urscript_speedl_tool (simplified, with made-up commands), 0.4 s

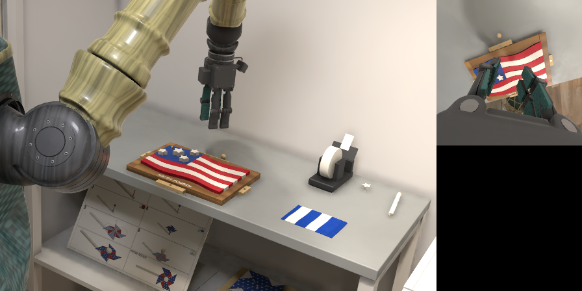R 53 639 1618, 0 100 1, 38 1 -92, 45. Camera 782, 4 40 91, 100 -10 0

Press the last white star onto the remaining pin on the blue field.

speedl(in_tool([0.265, 0.124, 0.002, -0.01, 0.00, 0.74]), a=5)
rq_move(152)
